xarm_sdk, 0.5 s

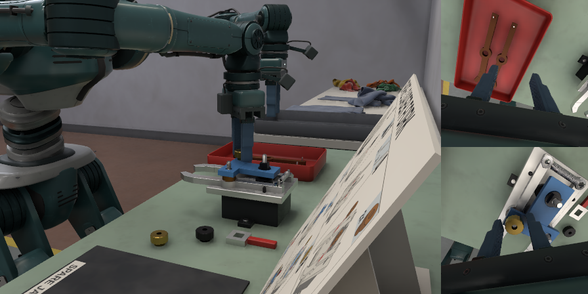R 465 19 103, 0 0 -100, 65 -76 0, 37. L 460 242 152, 0 0 -100, 14 -99 0, 51. Base. Camera 727 -672 294, -40 89 -24, 91 40 -2
right.set_servo_cartesian([465.1, 19.2, 103.0, -179.9, 0.2, 40.3])
right.set_gripper_position(288)
left.set_servo_cartesian([460.1, 242.3, 152.3, 180.0, -0.1, 7.8])
left.set_gripper_position(396)
base.move(0.0, 0.0, 0.0)

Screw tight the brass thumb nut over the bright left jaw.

right.set_servo_cartesian([465.3, 19.3, 102.9, -179.8, 0.2, 42.7])
right.set_gripper_position(149)
base.move(-0.1, -0.1, 0.0)
